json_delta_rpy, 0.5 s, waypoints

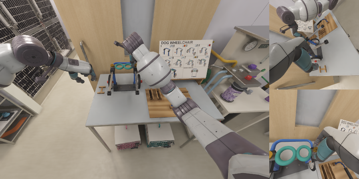R 764 -32 1126, 15 14 -98, 85 -52 6, 10, tips 14 36 151, 24 77 154, 9 56 81. L 563 243 1162, 33 11 -94, -33 94 0, 18, tips 21 -31 153, 23 -85 155, 8 -54 93. Head -3 47. Camera 124 -3 1537, 68 -4 -73, -5 -100 0

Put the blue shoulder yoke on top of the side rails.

{"right": {"position": {"x": -1.7, "y": -1.4, "z": -0.2}, "rotation": {"roll": 0.0, "pitch": 0.1, "yaw": -0.2}, "grip": 0.17, "thumb": {"thumb_x": 6.8, "thumb_y": -7.2, "thumb_z": 1.7}, "index": {"index_x": -1.8, "index_y": 9.2, "index_z": 1.0}, "middle": {"middle_x": 0.0, "middle_y": -1.3, "middle_z": 11.3}}, "left": {"position": {"x": -0.7, "y": -0.5, "z": 0.4}, "thumb": {"thumb_x": -0.2, "thumb_y": 0.1, "thumb_z": 0.0}, "index": {"index_x": -0.4, "index_y": 0.1, "index_z": 0.2}, "middle": {"middle_x": -0.1, "middle_y": 0.0, "middle_z": 0.1}}}
